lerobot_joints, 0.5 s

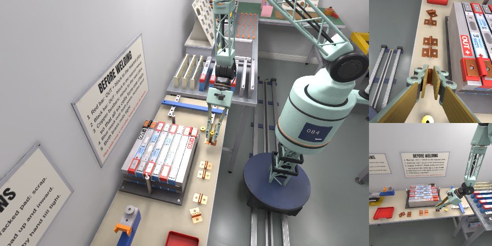R joints 85 50 138 108 43 -13, 294 -515 85, 65 -5 -75, -6 -100 0, 12. Torso joints 224. Camera 1043 -472 904, -70 -17 -70, -24 97 0
{"j1.pos": 85.2, "j2.pos": 50.4, "j3.pos": 138.5, "j4.pos": 108.3, "j5.pos": 43.1, "j6.pos": -13.2, "grip.pos": 7, "t1.pos": 224.0}

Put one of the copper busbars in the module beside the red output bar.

{"j1.pos": 85.8, "j2.pos": 40.8, "j3.pos": 131.3, "j4.pos": 86.9, "j5.pos": 41.4, "j6.pos": 12.2, "grip.pos": 0, "t1.pos": 224.0}
